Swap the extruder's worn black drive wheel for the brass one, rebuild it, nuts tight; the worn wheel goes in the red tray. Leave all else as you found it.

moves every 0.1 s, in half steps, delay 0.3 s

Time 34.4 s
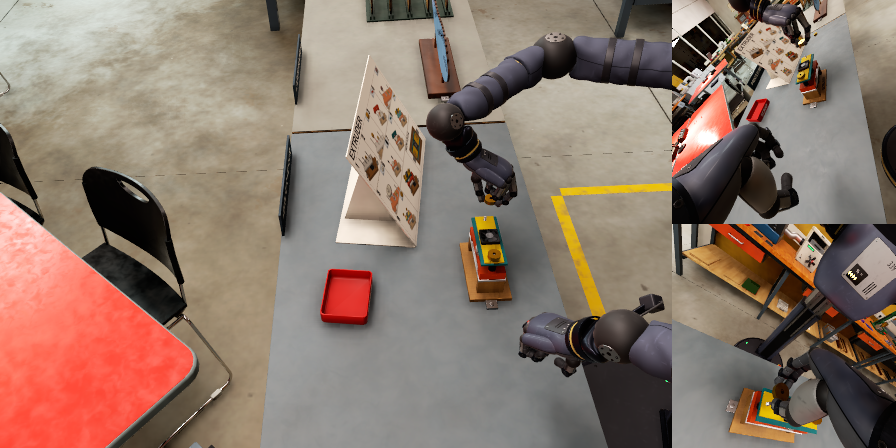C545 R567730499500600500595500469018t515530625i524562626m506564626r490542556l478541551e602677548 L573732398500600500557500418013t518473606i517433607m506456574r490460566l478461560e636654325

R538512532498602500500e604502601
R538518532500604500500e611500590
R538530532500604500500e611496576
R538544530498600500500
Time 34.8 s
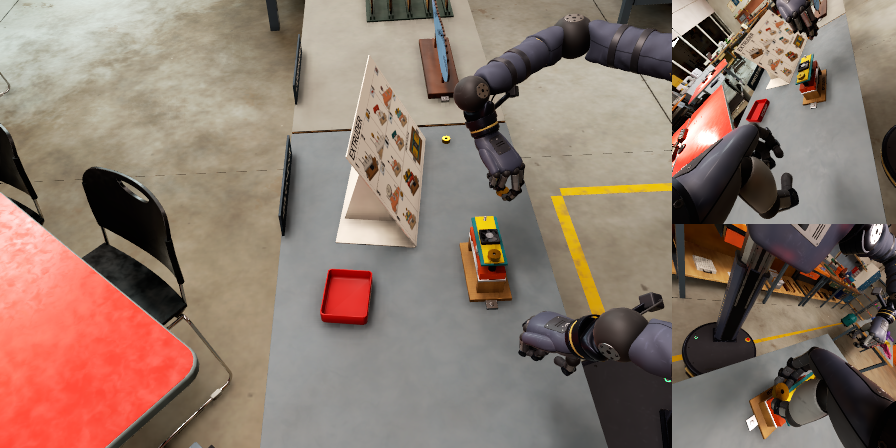C545 R575732507500600501548501412018t515530625i524562626m506564626r490542556l478541551e619680571 L573732399500600500557500418013t518473606i517433607m506456574r490460566l478461560e636654325

R533562528498592500500
R531576525500586500500
R527584521500576500500
R524584519498566500500
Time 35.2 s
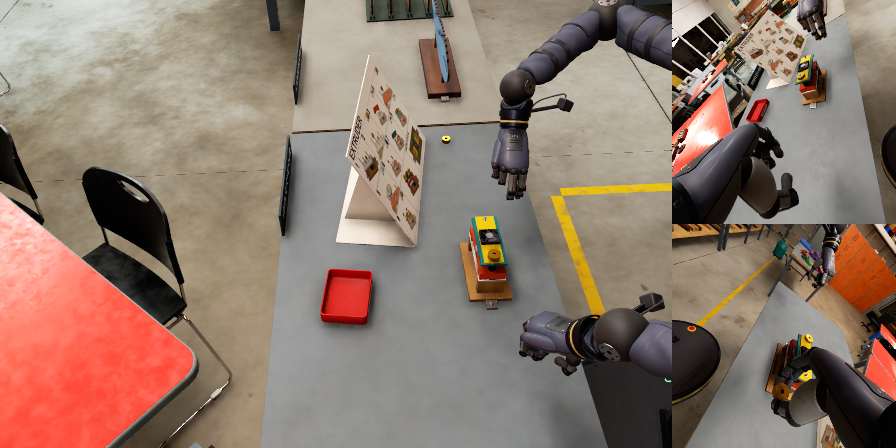C545 R583740514500600501474501404018t515530625i524562626m506564626r490542556l478541551e642680588 L573732399500600500557500418013t518473606i517433607m506456574r490460566l478461560e636655325

R518578514498548500500
R509568507500526500500
R502552502502510502500
R500538500
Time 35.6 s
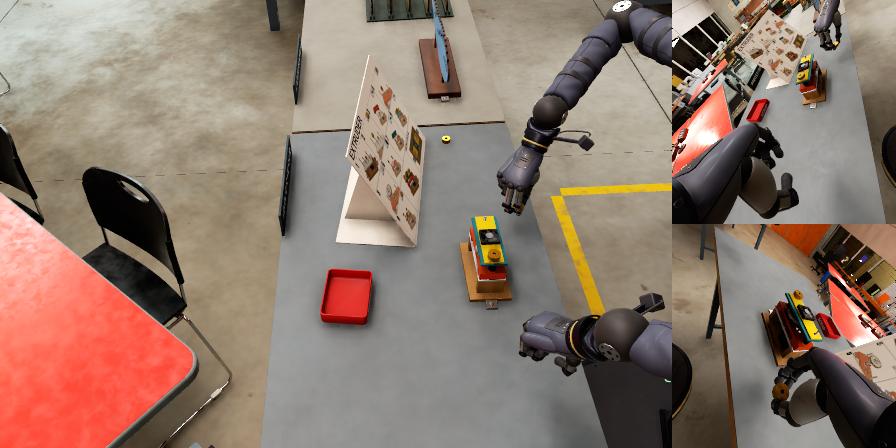C545 R589758518501600500428500430018t515530625i524562626m506564626r490542556l478541551e656684592 L573732399500600500557500418013t518473606i517433607m506456574r490460566l478461560e636655325

R498522500
R500506502500500500500
hold
R500500500
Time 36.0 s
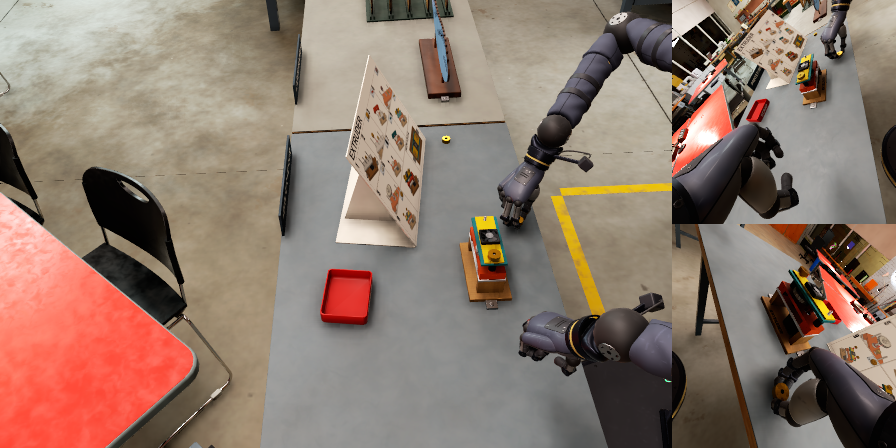C545 R590768519500600500423500436018t515530625i524562626m506564626r490542556l478541551e657691591 L573732399500600500557500418013t518473606i517433607m506456574r490460566l478461560e636655325

Rt503516495m500491496r500501500
Rt501507498i499496499m500496498
R500498500t500499500i500501500m500501500r500499500
R500496500t499499500i500502500m500502500r500499500
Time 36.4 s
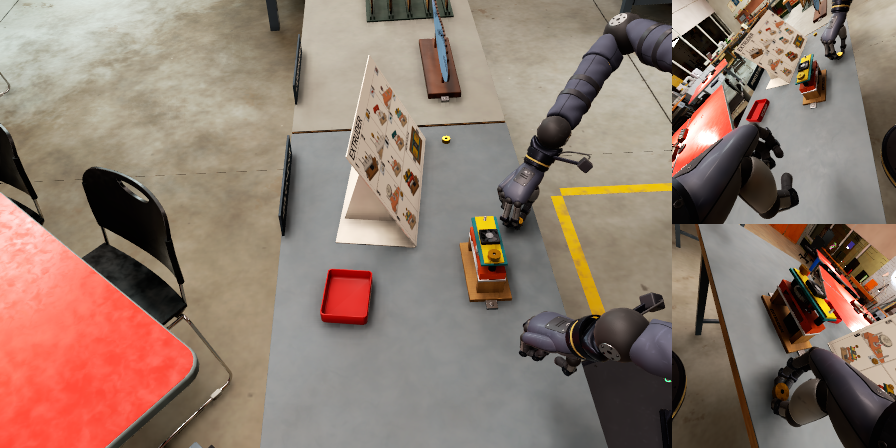C545 R590769519500600500423500436018t515530625i524562626m506564626r490542556l478541551e656691591 L573732399500600500557500418013t518473606i517433607m506456574r490460566l478461560e636655325

Rt500498500i500503500m500503500
R500490500t500497500i500504500m500504500
R500478500t500495500i500506500m500505500r500499502l500499503
R498456496500504500500t500497500i500504500m500503500r500499506e500478504
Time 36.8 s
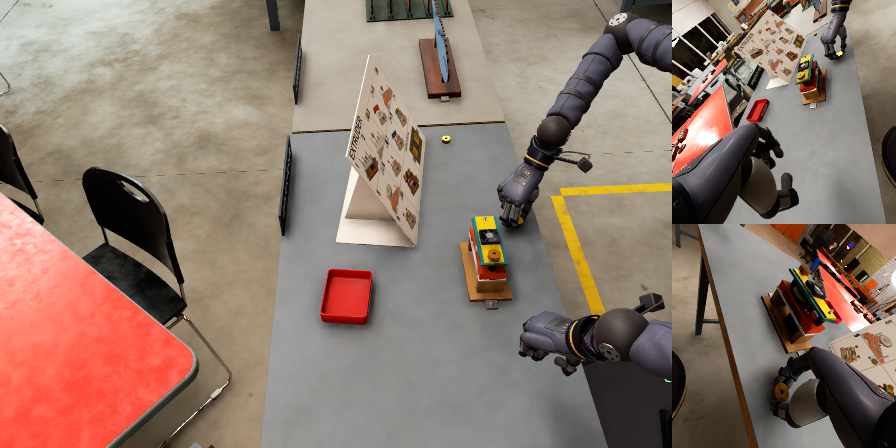C545 R590768519500600500423500436022t515528625i525564626m506565626r490542556l478541551e656691591 L573732399500600500557500418013t518473606i517433607m506456574r490460566l478461560e636655325

R495434491500510500500i499502500m500501500l501498506e498472504
R489418477500518500500l501500504
R482414466500526500500t500501500r500500502l500500502
R477414456500534500500r500500502l500500502
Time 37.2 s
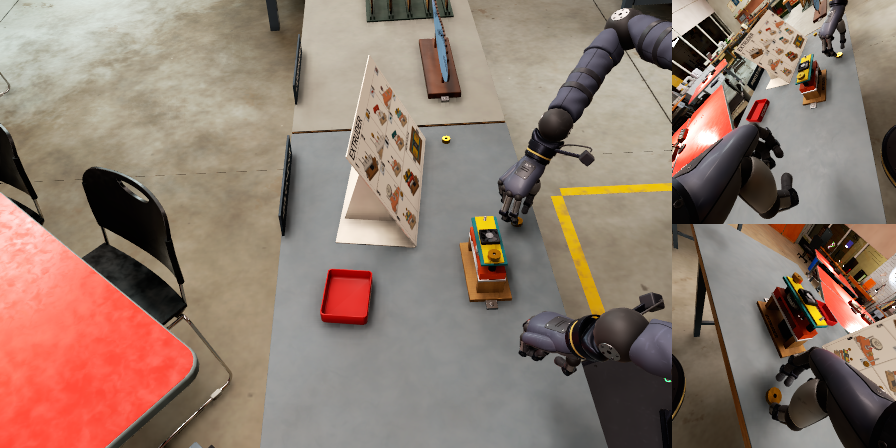C545 R589761518500600500422500438031t515524625i524569626m506570626r490540560l478540553e657689592 L573732399500600500557500418013t518473606i517433607m506456574r490460566l478461560e636654325

R474418451500540500500r500500502l500499503
R469430441500548498500r500500502e403492459
R464446430500556498500r500500502
R459466420500564500500
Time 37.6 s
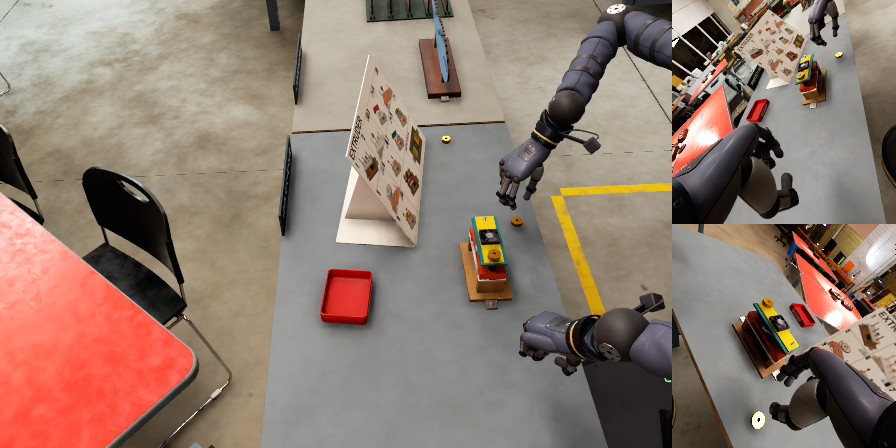C545 R585743510500600500410500456030t515524625i524569626m506570626r490540563l478539557e651686590 L573732399500600500557500418013t518473606i517433607m506456574r490460566l478461560e636654325

R456484412500570500500
R456492410502572500500
R456496410502572500500e393508351
R458500410500572500500e411476351
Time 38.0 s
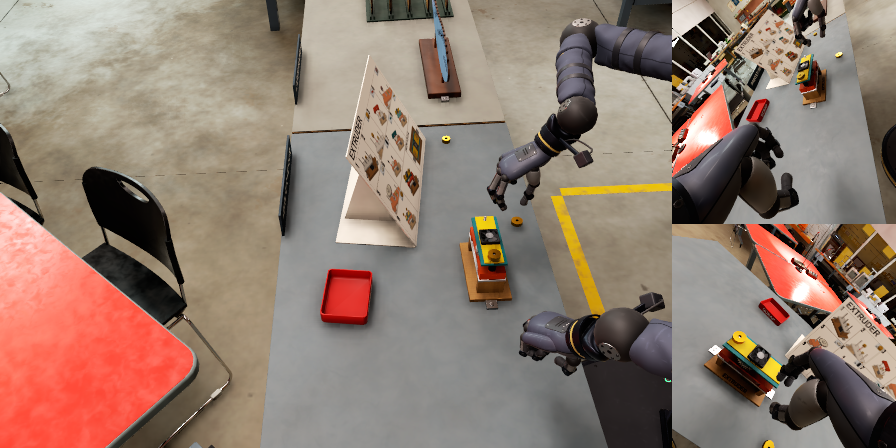C545 R577732494500600499400500499030t515524625i524569626m506570626r490540566l478539559e627686577 L573732399500600500557500418013t518473606i517433607m506456574r490460566l478461560e636654325

R458504414500570500500e429454353
R471518437502552500500e458464392
R486540469500526500500e484486445
R495546493e494488479
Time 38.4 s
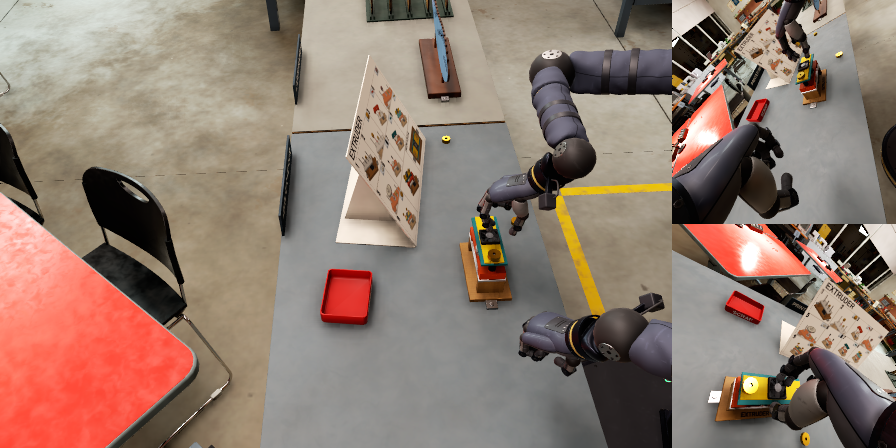C545 R567732475501600499414501551030t515524625i524569626m506570626r490540566l478539560e603687546 L573732399500600500557500418013t518473606i517433607m506456574r490460566l478461560e636654325

R500540502e497494490
R500522502500500502500
R500508500
R502502500500500500500
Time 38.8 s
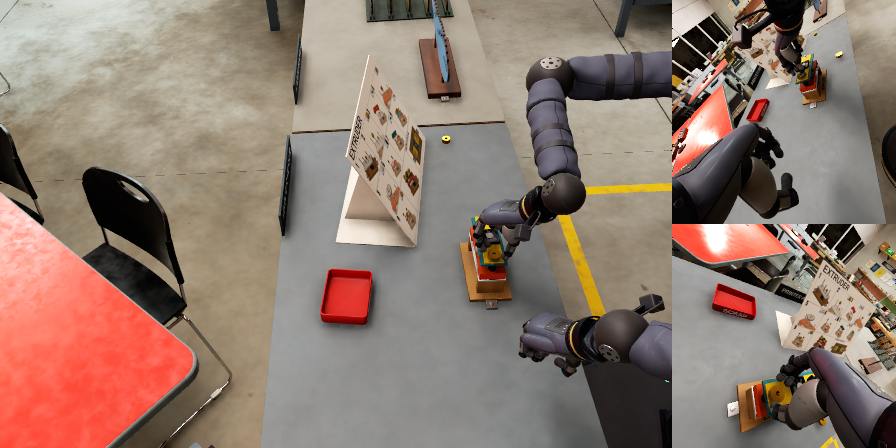C545 R564740468500600500424500566030t515524625i524569626m506570626r490540566l478539560e597681531 L573732399500600500557500418013t518473606i517433607m506456574r490460566l478461560e636654325

hold
R500500502t500504500i500497500m500498500
R500500500500498500500t500507500i500494500m500494500
R500500500500496500500i500494500
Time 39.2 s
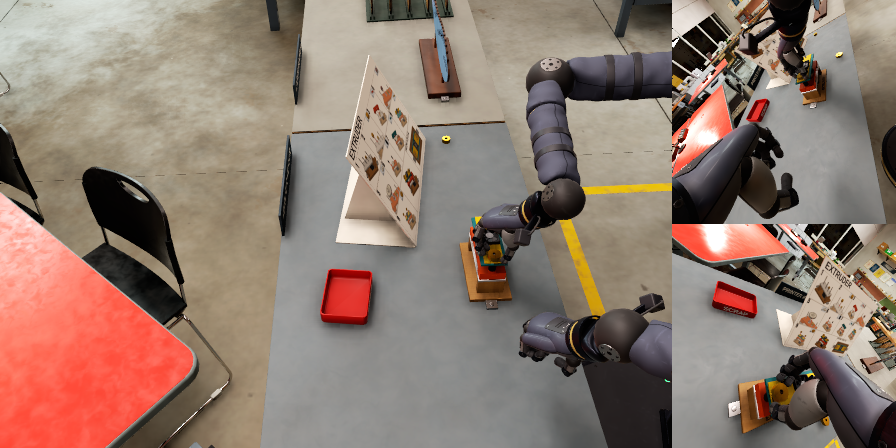C545 R564742468500600500425500566030t515524625i524569626m506570626r490540566l478539560e597681530 L573732399500600500557500418013t518473606i517433607m506456574r490460566l478461560e636654325

R500500500500494500500t500501500i500494500m500494500
R500500500500492500500t500500499i500499499m500494499
R500500500500484500500t501505498i500497499m500499499
R500500500500472500500t502518495i499492497m500495497r500500499l501500499
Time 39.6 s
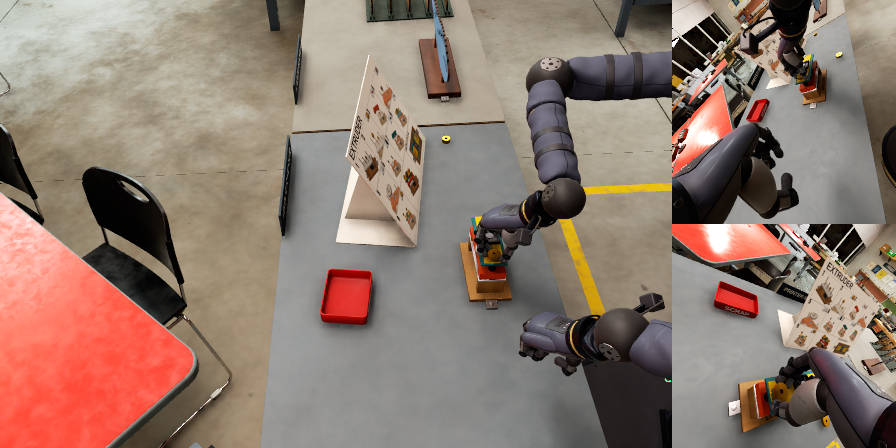C545 R564742468500600500423500564021t515528625i524565626m506564626r490540566l478539560e597682531 L573732399500600500557500418013t518473606i517433607m506456574r490460566l478461560e636654325

R500500500500446500500t502528491i498487496m499491495r500500497l501500497
R500498500498416500500t502529490i498486496m499489496e520470570
R500498500498396500500t503529489i498485495m499488495r500500497
R498500500498392500500t504530488i497483494m500487495r500500497l501501497
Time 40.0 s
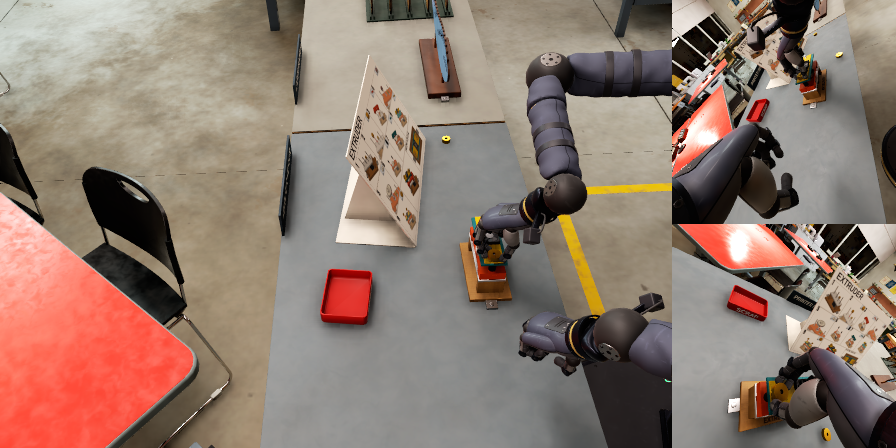C545 R564742468500600500413500550019t515529624i524563625m506562625r490540565l479539559e598680533 L573732399500600500557500418013t518473606i517433607m506456574r490460566l478461560e636654325

R500500500500394500500e534472573
R500500500500398500500m500488495r500500497
R500500498498410500500t503530488r500501497l500500498e520454530
R502500500498428498500
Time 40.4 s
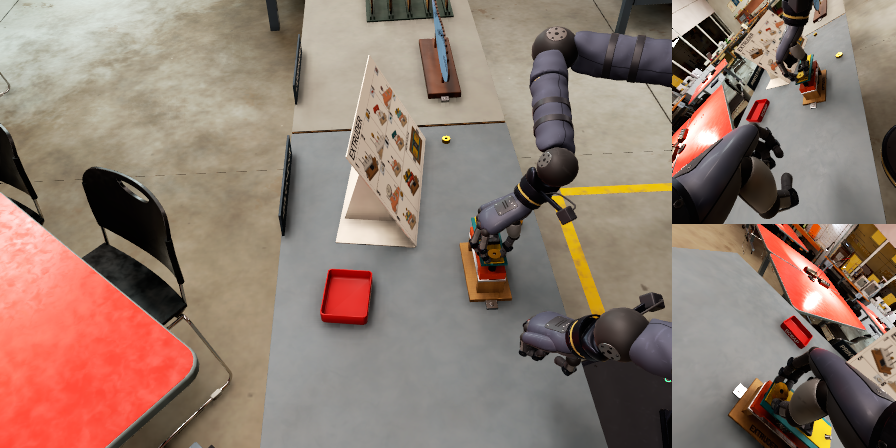C545 R564742469500600500403500476017t515530624i524563626m506561625r490540561l479539555e603675550 L573732399500600500557500418013t518473606i517433607m506456574r490460566l478461560e636654325

R502500500500440500500
R500500500500444500500t503530488m500488494r500501498l500501498
R500498500498460500500
R500498500498482500500e500502502
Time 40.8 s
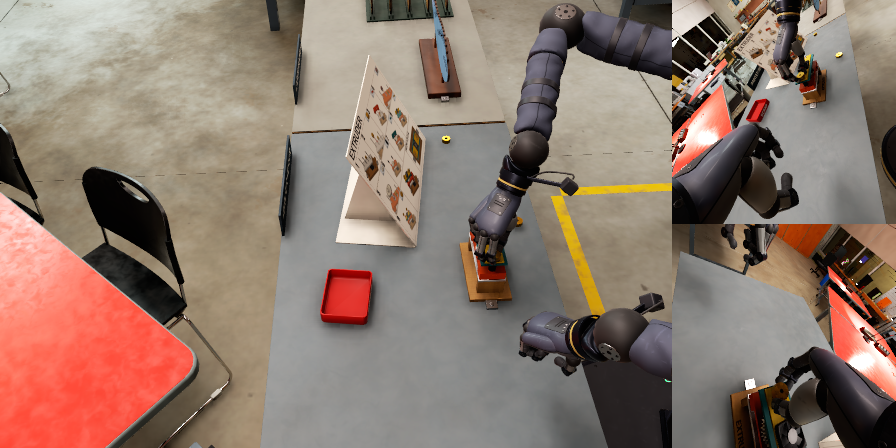C545 R564742469500600500435501424017t515531624i523564626m505562625r490541558l479540553e608666557 L573732399500600500557500418013t518473606i517433607m506456574r490460566l478461560e636655325

Rr499501499l500501499
R502500498
hold
Rt502529488i498484494m500489495
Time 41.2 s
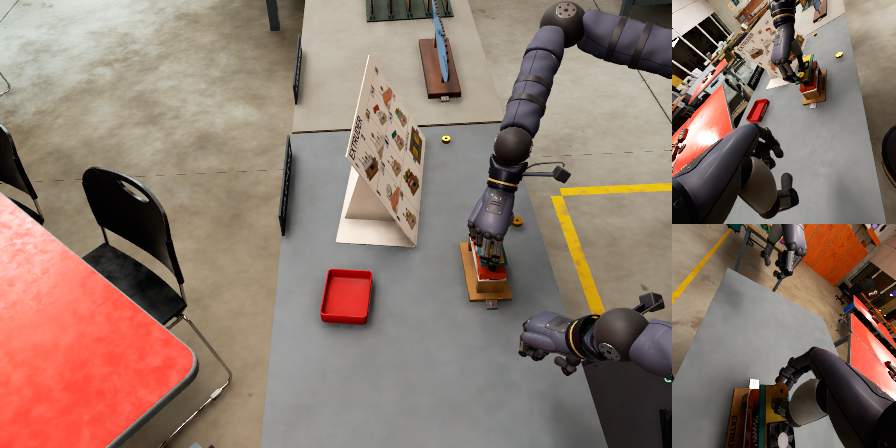C545 R564742469500600500455500411017t515531624i523564626m506562625r490542556l479541551e608665557 L573732399500600500557500418013t518473606i517433607m506456574r490460566l478461560e636654325

R495500494500510500500t501514496i499492498m500494498
R485500488500524500500t500499500i500501500m499500500
R474500487500534500500t500499500i500503500m500502500
R467500492500536500500t500501499i500505500m500505500e490488479
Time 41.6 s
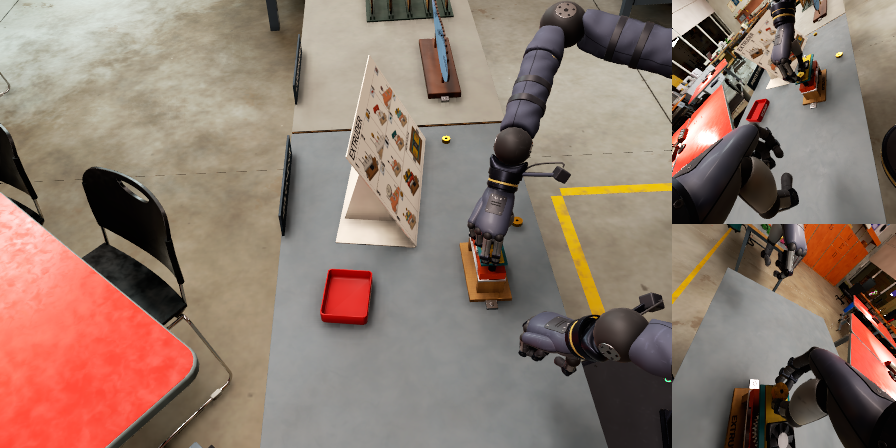C545 R564742469500600500454500411017t515530625i523563625m506561625r490542556l478542551e608665557 L573732399500600500557500418013t518473606i517433607m506456574r490460566l478461560e636654325

R465500496500538500500t500503499i500505500m500506500
R472500497500538502500t500502498i500508500m500509500r500499502l500499502
R479500492500538502500t502503499i500506501m500507501r500499504l500499503
R484500484500538502500t503504499i500503500m501504501r501497505l501498506
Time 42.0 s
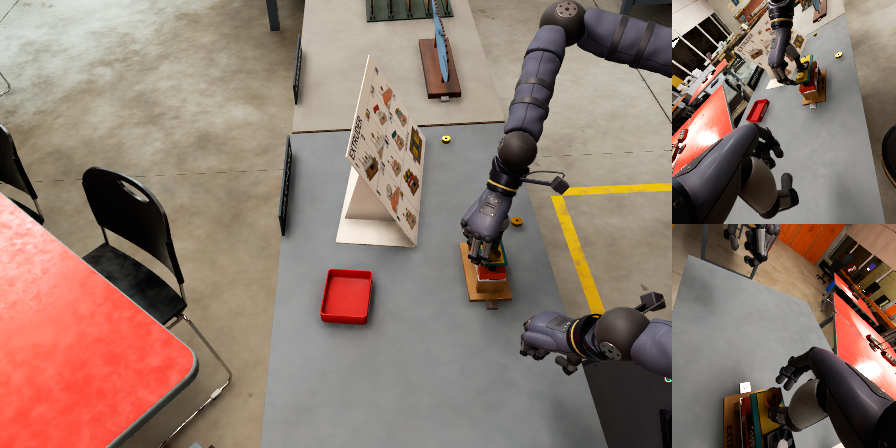C545 R559742467501600500434501425031t514519626i523566625m506564624r490542556l478542551e606662553 L573732399500600500557500418013t518473606i517433607m506456574r490460566l478461560e636654325

R492498479500538500500t504506499r500499506l500500504
R501498476500538500500t506506499m501501500l500500502
R514500478500538500500t509505500r500501503l500500502e487504471
R527502487500538500500t509500501r500500502
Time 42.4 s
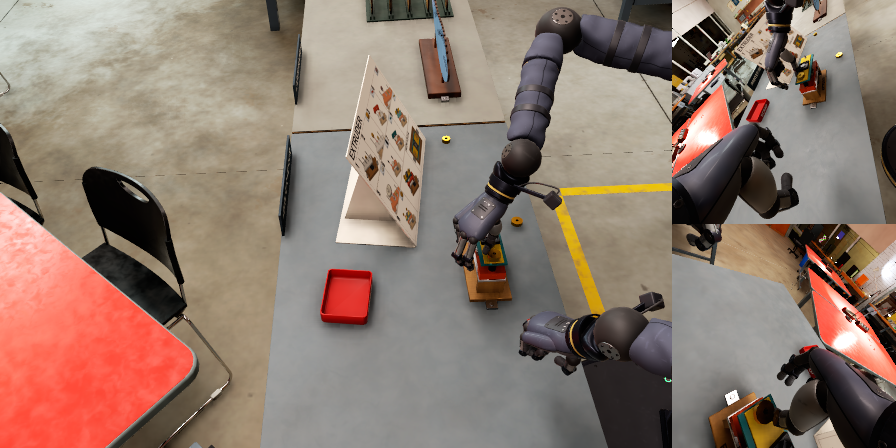C545 R555742466500600500416500446038t510519624i523572626m506571625r490540561l478540555e604665550 L573732399500600500557500418013t518473606i517433607m506456574r490460566l478461560e636654325

R528502499500528500500t507495502r500500502
R523502509500514502500t504492502l501500501
R514500519500506502500t501492501r500500501
R505500526t499494501l500500501
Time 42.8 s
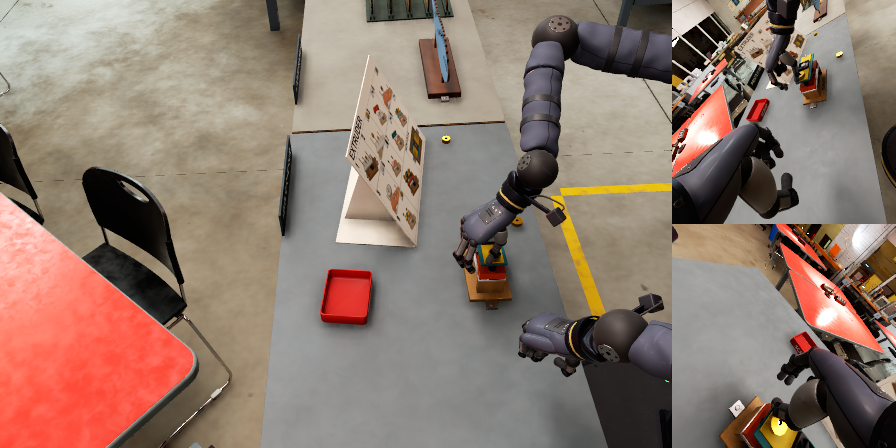C545 R557742463501600500404501471027t518529623i523572625m507572625r490540565l478540558e601666545 L573732398500600500557500418013t518473606i517433607m506456574r490460566l478461560e636654325

R495500531t496494501
R490502533t492495501l500499501
R481502530t488498500
R474502521t486503499
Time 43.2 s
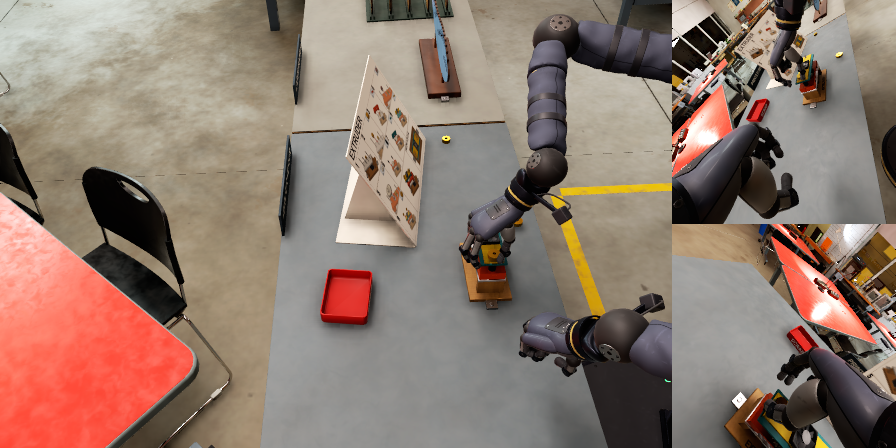C545 R560742466500600499403500475035t526522624i523572625m507572625r490540566l478540559e602667547 L573732398500600500557500418013t518473606i517433607m506456574r490460566l478461560e636654325

R470500505t488510499
R472500485t493513498
R484498470t498512499
R500498466t501508499e486498469
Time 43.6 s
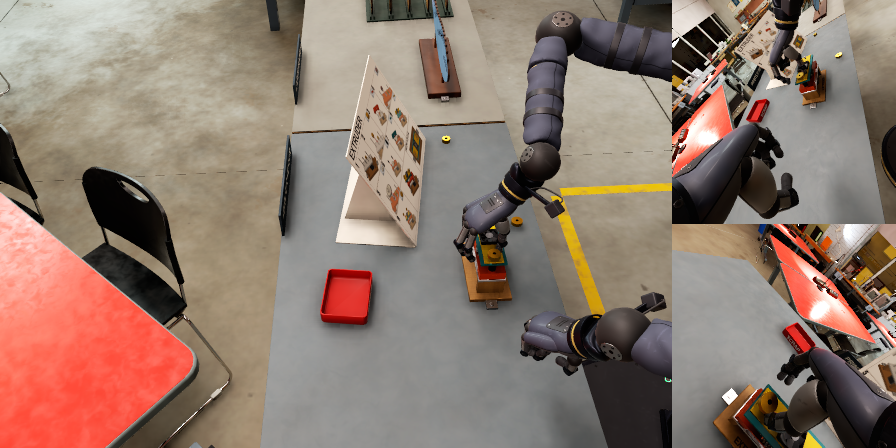C545 R557742471500600500403500475045t514512625i523572625m507572625r490540566l478539560e604667550 L573732399500600500557500418013t518473606i517433607m506456574r490460566l478461560e636654325

R513498470t505506500e492494479
R526500477t508501501
R531502488t509496502
R528502501t509490503
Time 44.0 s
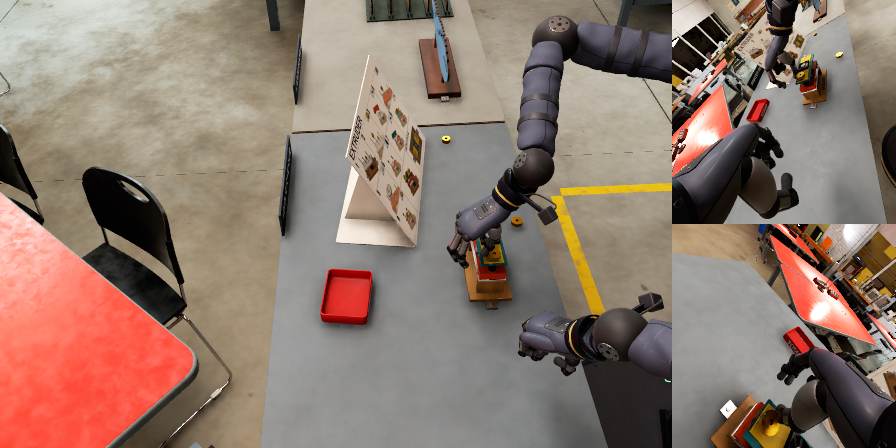C545 R554742465500600500403500475030t506527622i523572625m507572625r490540566l478539560e602667546 L573732399500600500557500418013t518473606i517433607m506456574r490460566l478461560e636654325

R520504516t506487503
R509504529t502486502
R500504536t497485502
R492504537t492487501
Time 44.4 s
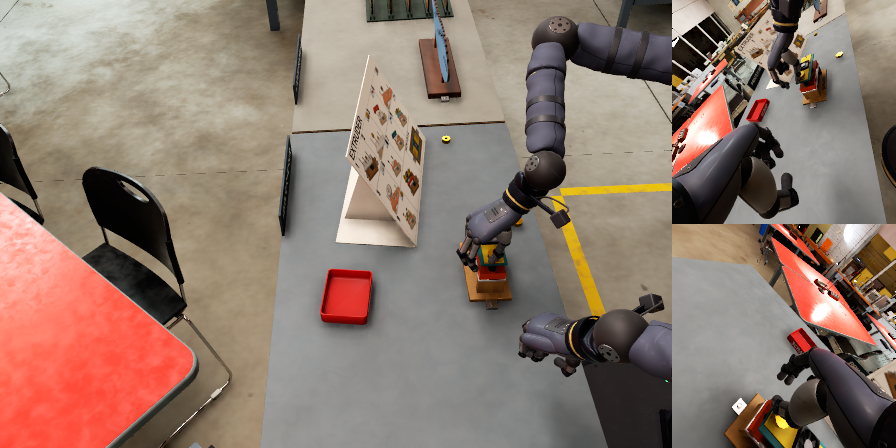C545 R559741463500600500403500474024t519532623i523572625m507572625r490540566l478539560e601667545 L573732398500600500557500418013t518473606i517433607m506456574r490460566l478461560e636655325

R483504532t487490501
R477502525t486498500 L498500504
R472500505t488506500
R472500485t492510499e490498479
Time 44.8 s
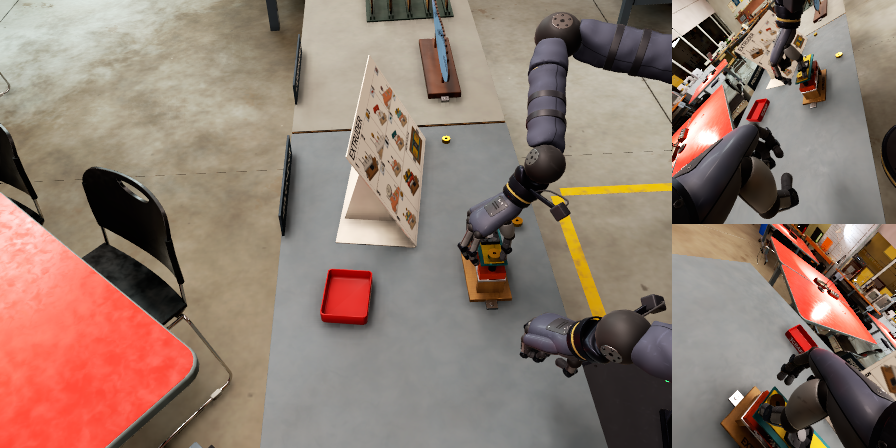C545 R560742468500600500403500475044t526512625i523572625m507572625r490540566l478539560e603667549 L573732398500600500557500418013t518473606i517433607m506456574r490460566l478461560e636655325

R485500472t497510499e487494471
R500498466t502511499
R514498468t506510500
R527500475t511505501
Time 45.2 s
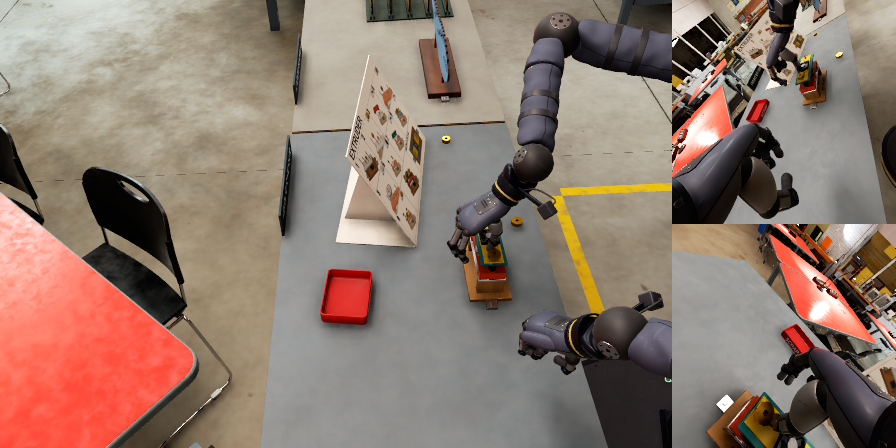C545 R554742469500600500403500475044t507513624i523572625m507572625r490540566l478539560e603667548 L573732399500600500557500418013t518473606i517433607m506456574r490460566l478461560e636654325

R533502486t512499502
R530504499t511492503
R522504516t508488503
R511504529t503487502
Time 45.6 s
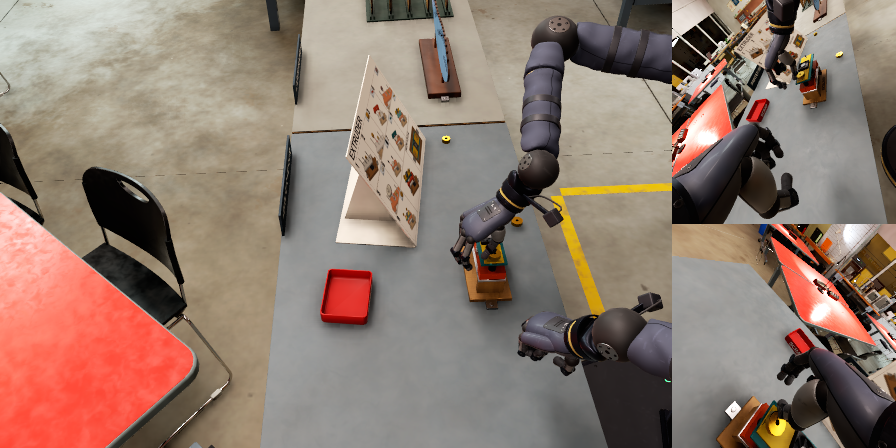C545 R556741464500600500403500475024t509533622i523572625m507572625r490540566l478539560e601666544 L572732399500600500557500418013t518473606i517433607m506456574r490460566l478461560e636654325

R500504536t498486502
R492504537t494488501
R483504532t488490501
R477502525t486497500
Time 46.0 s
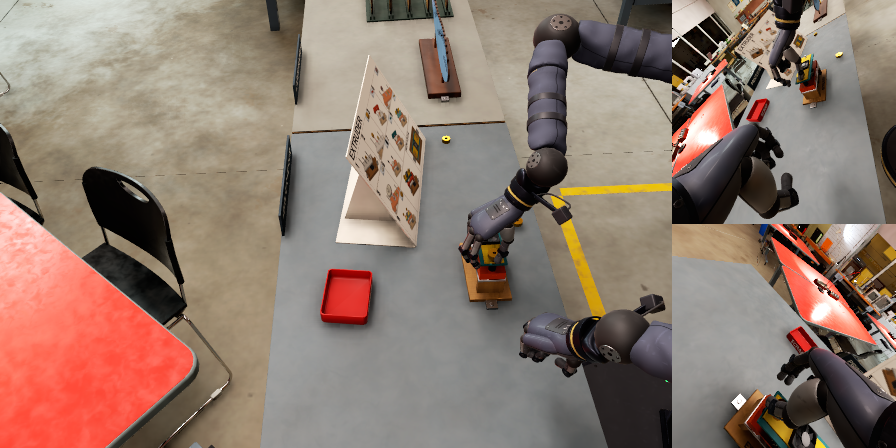C545 R560741465500600499403500474031t526526624i523572625m507572625r490540566l478539560e602666547 L573732398500600500557500418013t518473606i517433607m506456574r490460566l478461560e636654325

R473502507t486506499
R472502487t490512499e489498477
R483500472t495514499e487498471
R496498466t501515499e489496475
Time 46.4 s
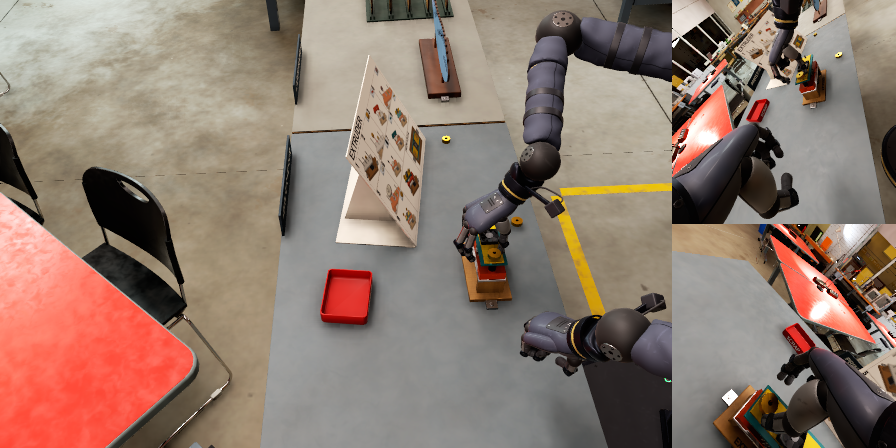C545 R557741470500600500403500475049t518508625i523572625m507572625r490540566l478539560e604667550 L573732399500600500557500418013t518473606i517433607m506456574r490460566l478461560e636654325

R512498468t507513500
R527498473t511508500 L502498498
R532500484t512500501
R530504501t510493502
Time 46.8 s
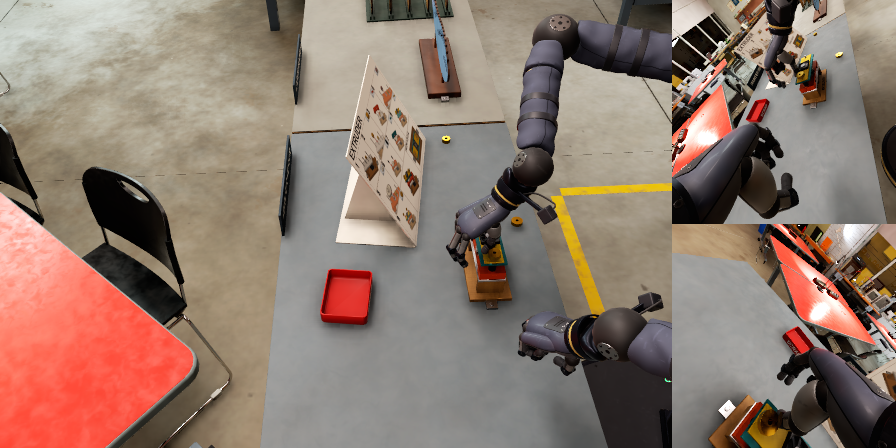C545 R554742466500600500403500475033t504523623i523572625m507572625r490540566l478539560e602666546 L573732399500600500557500418013t518473606i517433607m506456574r490460566l478461560e636654325

R533502520t507490503
R536502536t503488503
R528502535t498487503
R514500521t495489501
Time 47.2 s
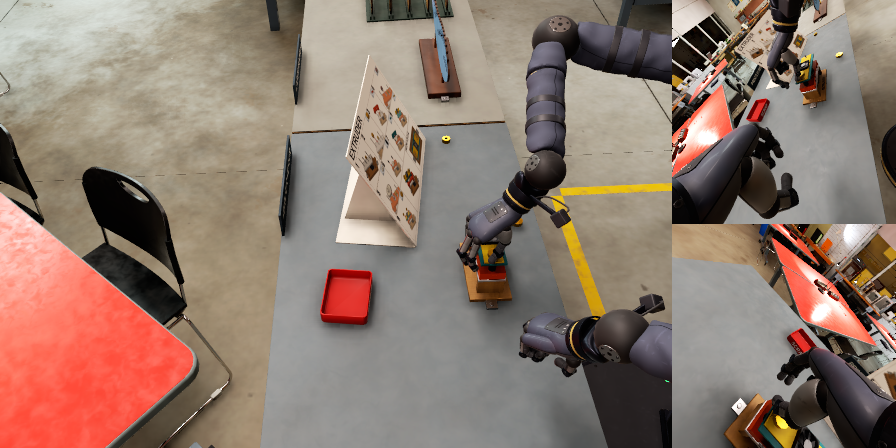C545 R559741463500600500403500474024t519533622i523572625m507572625r490540566l478539560e601666545 L573732398500600500557500418013t518473606i517433607m506456574r490460566l478461560e636654325

Rt495497500
Rt496501499
Rt497503499
hold
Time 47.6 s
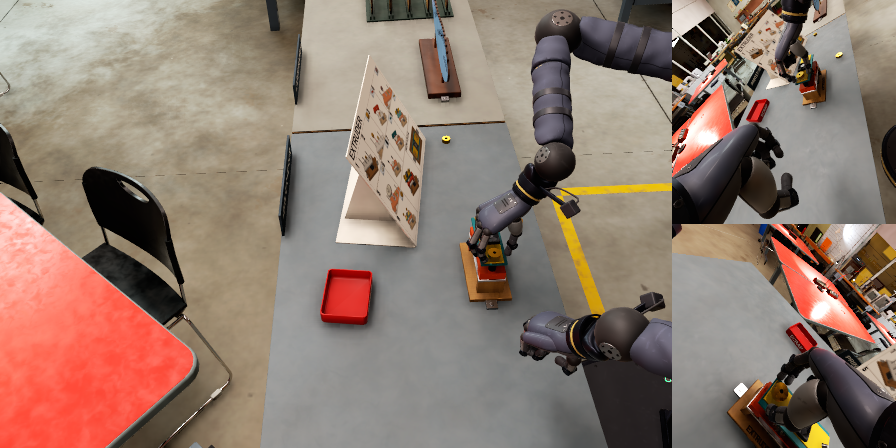C545 R564741469500600500403500475038t519519625i523572625m507572625r490540566l478539560e604666550 L573732399500600500557500418013t518473606i517433607m506456574r490460566l478461560e636654325

R498500502
R486502504 L500500502
R476502503
R475500507e500494498
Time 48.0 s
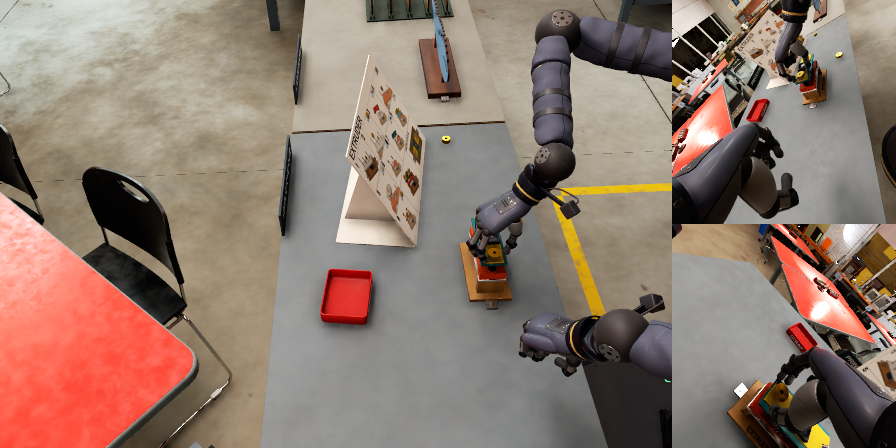C545 R564741468500600500403500475035t515521624i523572625m507572625r490540566l478539560e604666550 L573732399500600500557500418013t518473606i517433607m506456574r490460566l478461560e636654325

R475500511
R475500509t501506500
R474500503t501508500
R477498489t502510500
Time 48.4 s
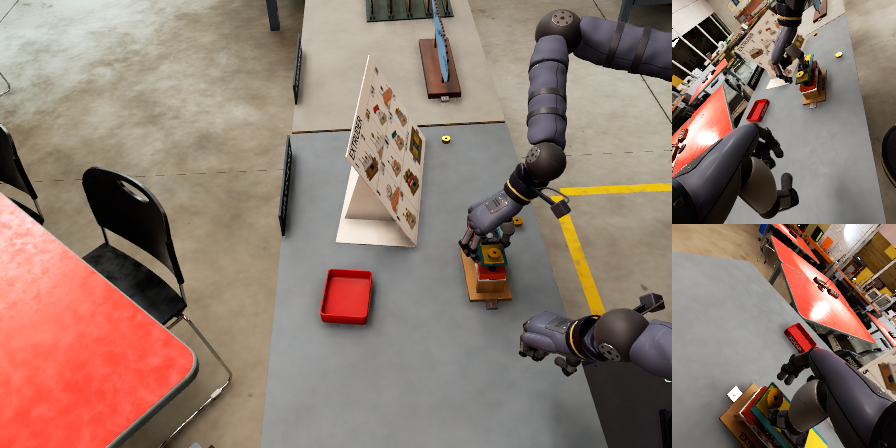C545 R560741470500600500403500475041t515516624i523572625m507572625r490540566l478539560e604666550 L573732399500600500557500418013t518473606i517433607m506456574r490460566l478461560e636654325

R481498474t503510499
R492498465
R506500465t506505500
R523502471t506500501
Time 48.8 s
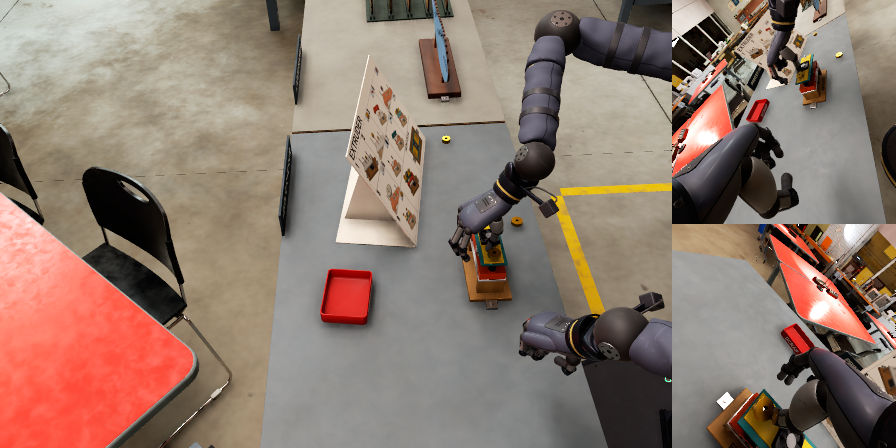C545 R555741470500600500403500475037t511520625i523572625m507572625r490540566l478539560e603666549 L573732399500600500557500418013t518473606i517433607m506456574r490460566l478461560e636654325

R532502480t506497501e494496487
R532502482t504493501
R527500489t501493501
R526500501t498495500
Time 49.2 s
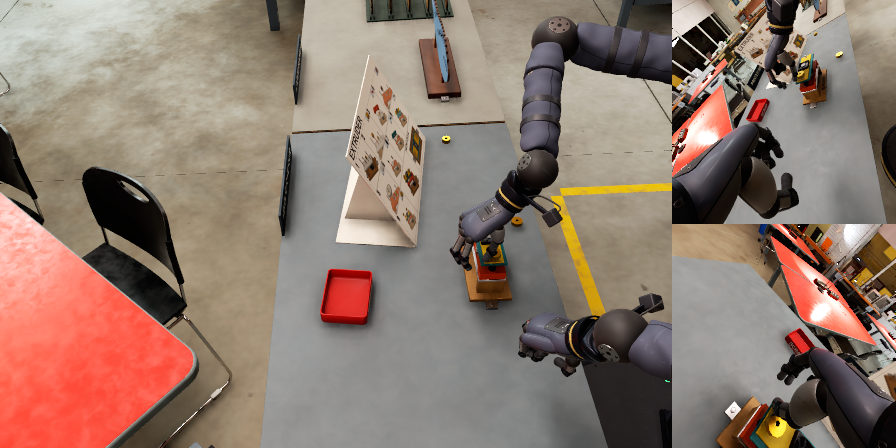C545 R556741463500600500403500475027t516530624i523572625m507572625r490540566l478539560e601667545 L573732399500600500557500418013t518473606i517433607m506456574r490460566l478461560e636654325

R524498519t497497500
R516498534
R508498539
R503498526
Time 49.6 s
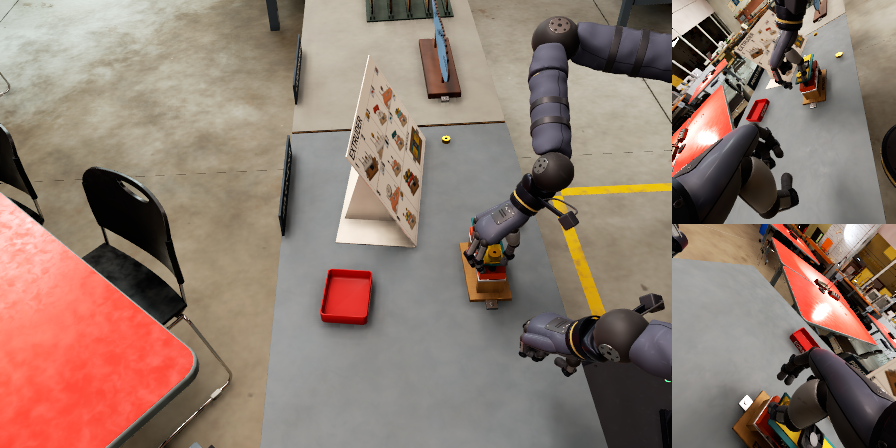C545 R562741462500600500403500475034t517523624i523572625m507572625r490540566l478539560e601666544 L573732399500600500557500418013t518473606i517433607m506456574r490460566l478461560e636654325

hold
hold
hold
hold
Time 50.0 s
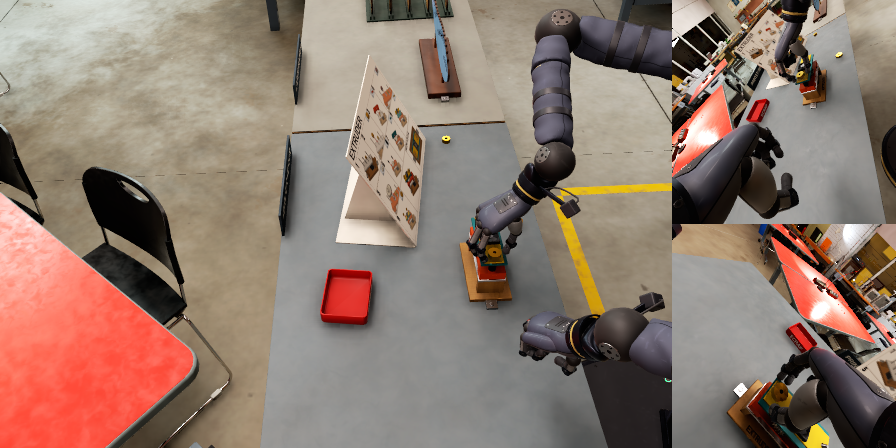C545 R564741469500600500403500475035t515522624i523572625m507572625r490540566l478539560e604666550 L573732399500600500557500418013t518473606i517433607m506456574r490460566l478461560e636654325

R500500502500516500500
R500500502500534500500e489502477
R500500498500550500500
R500498498500560500500
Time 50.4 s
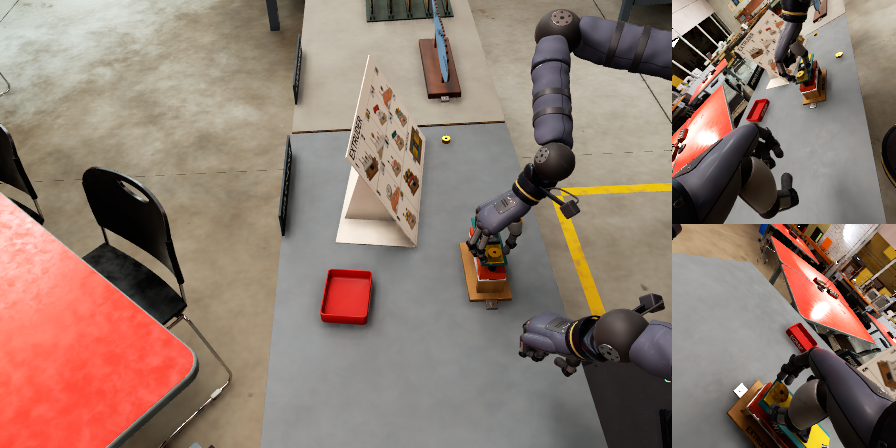C545 R564741469500600500403500476035t515522624i523572625m507572625r490540566l478539560e604666550 L573732399500600500557500418013t518473606i517433607m506456574r490460566l478461560e636654325

R502498498500562498500e480510450
R502500500500558500500
R502500500502538500500
hold
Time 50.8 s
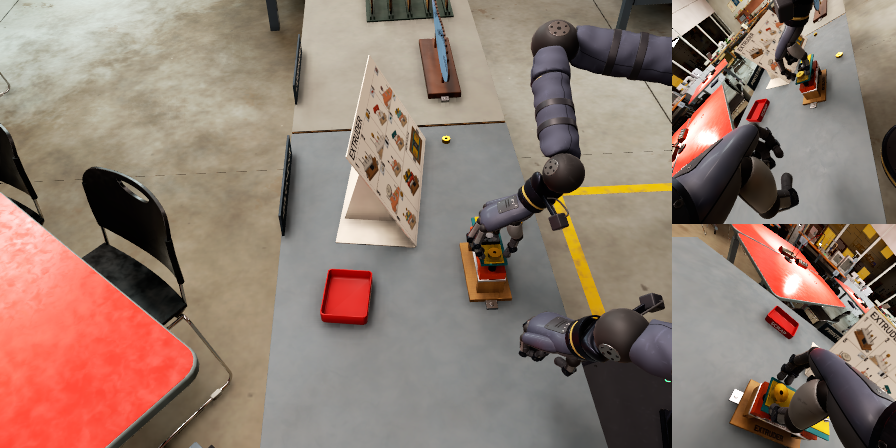C545 R564741468500600499401500515035t515522624i523572625m507572625r490540566l478539560e600668543 L573732399500600500557500418013t518473606i517433607m506456574r490460566l478461560e636654325

hold
hold
R500502502t500505500i501495500m500495500
R498502502500498500500
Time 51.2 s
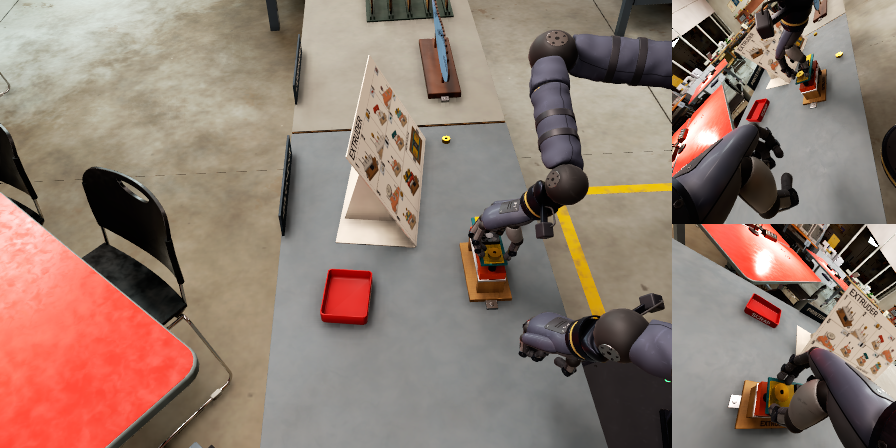C545 R564741468500600500407500537035t515522624i523572625m507572625r490540566l478539560e598669536 L573732399500600500557500418013t518473606i517433607m506456574r490460566l478461560e636654325

R498500500500496500500i500495500m500495500
R500500500500494500500t499504500i500495500m500495500
R500500500500492500500t499504500i500495500m500495500
R500500500500488500500t500499500i500495500m500495500
R500498500500480502500t500499500i500495500m500499500
